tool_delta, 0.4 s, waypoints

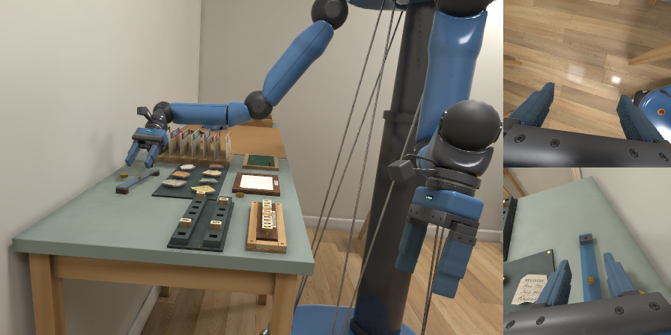R -319 280 1066, -15 58 -80, -98 1 19, 50. L 266 263 473, -23 95 -23, -5 23 97, 94. Base. Camera 348, 2 25 97, 100 -7 0

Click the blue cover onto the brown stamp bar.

R465499527500500500500 L500500500 B500500500
